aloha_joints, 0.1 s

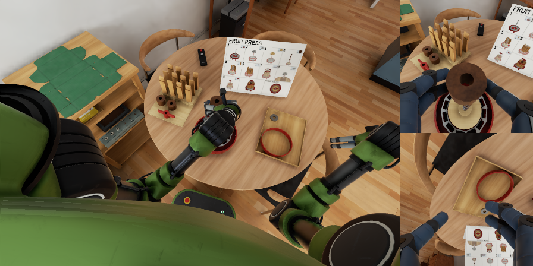R joints 30 7 125 -12 -90 -139, 491 -440 1000, 30 12 -95, -38 93 0, 55, tips 0 -36 145, 12 36 147, -12 35 147. L joints -39 -5 134 -22 -71 137, 497 67 1042, 66 42 -63, 53 -85 -1, 45, tips 0 31 144, 12 -32 146, -12 -31 146. Torso joints 635. Base. Camera 91 16 1619, 41 12 -90, 29 -96 0
[-0.678, -0.094, 2.331, -0.384, -1.231, 2.385, 0.36, 0.000, 0.031, 0.144, 0.012, -0.032, 0.146, -0.012, -0.031, 0.146, 0.519, 0.127, 2.181, -0.202, -1.570, -2.433, 0.43, 0.000, -0.036, 0.145, 0.012, 0.036, 0.147, -0.012, 0.035, 0.147, 0.635, 0.000, 0.000, 0.000]

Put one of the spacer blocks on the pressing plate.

[-0.729, -0.115, 2.295, -0.417, -1.187, 2.432, 0.24, 0.000, 0.015, 0.141, 0.012, -0.018, 0.144, -0.012, -0.018, 0.143, 0.518, 0.126, 2.182, -0.202, -1.570, -2.432, 0.44, 0.000, -0.037, 0.145, 0.012, 0.036, 0.147, -0.012, 0.035, 0.147, 0.635, 0.000, 0.000, 0.000]
